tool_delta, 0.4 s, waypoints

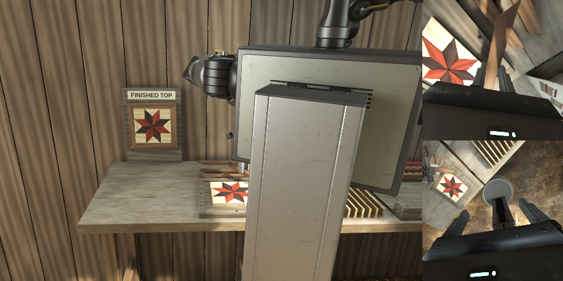R 368 201 925, 0 100 0, 89 0 -47, 110. L 154 576 1197, 0 100 0, 78 0 63, 26. Base. Camera 654, 1 35 94, 100 -2 0

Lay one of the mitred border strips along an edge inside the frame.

R500500500 L412474505500499555474 B500500500
